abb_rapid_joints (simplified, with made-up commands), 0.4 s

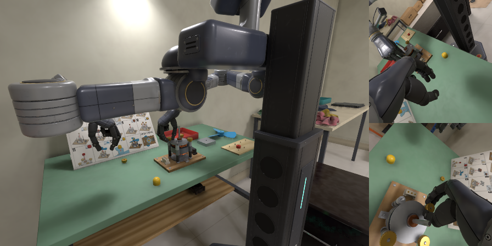R joints 10 97 -99 104 80 -52 23, 350 101 110, 2 -12 -99, 24 96 -11, 14, tips 17 33 124, 23 60 124, 6 64 124, -10 40 64, -21 39 57. L joints 88 89 -86 89 125 -104 -104, 320 384 153, 1 0 -100, 35 94 0, 26, tips 15 -26 124, 24 -68 125, 6 -68 125, -10 -40 66, -22 -39 59. Torso joints 527. Base. Camera -312 503 388, 78 -58 -26, -60 -80 -2
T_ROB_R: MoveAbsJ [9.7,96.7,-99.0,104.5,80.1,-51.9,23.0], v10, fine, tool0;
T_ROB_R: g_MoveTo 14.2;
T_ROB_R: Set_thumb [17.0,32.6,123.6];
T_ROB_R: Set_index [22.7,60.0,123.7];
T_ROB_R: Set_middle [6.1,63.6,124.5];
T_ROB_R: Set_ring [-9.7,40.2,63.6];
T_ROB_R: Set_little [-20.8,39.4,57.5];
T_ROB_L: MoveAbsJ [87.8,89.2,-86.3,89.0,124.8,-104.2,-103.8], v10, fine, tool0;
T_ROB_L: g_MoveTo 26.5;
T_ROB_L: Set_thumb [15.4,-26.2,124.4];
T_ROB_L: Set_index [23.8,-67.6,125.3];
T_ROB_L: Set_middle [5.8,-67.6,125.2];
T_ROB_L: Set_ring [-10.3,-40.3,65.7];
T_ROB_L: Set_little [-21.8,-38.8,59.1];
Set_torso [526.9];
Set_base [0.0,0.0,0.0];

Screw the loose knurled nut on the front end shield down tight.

T_ROB_R: MoveAbsJ [3.8,99.1,-100.7,107.1,66.2,-63.5,63.9], v60, fine, tool0;
T_ROB_R: g_MoveTo 0.3;
T_ROB_R: Set_thumb [19.6,73.5,101.8];
T_ROB_R: Set_index [20.7,44.0,116.7];
T_ROB_R: Set_middle [5.1,42.6,114.5];
T_ROB_R: Set_ring [-9.6,40.2,58.9];
T_ROB_R: Set_little [-20.8,39.4,54.7];
T_ROB_L: MoveAbsJ [87.7,89.0,-86.4,88.9,124.6,-104.1,-103.9], v10, fine, tool0;
T_ROB_L: g_MoveTo 26.7;
T_ROB_L: Set_thumb [15.7,-25.8,124.4];
T_ROB_L: Set_index [23.8,-67.5,125.3];
T_ROB_L: Set_middle [5.5,-67.5,125.2];
T_ROB_L: Set_ring [-10.3,-40.2,65.6];
T_ROB_L: Set_little [-21.5,-38.8,59.2];
Set_torso [528.3];
Set_base [0.0,0.1,0.0];
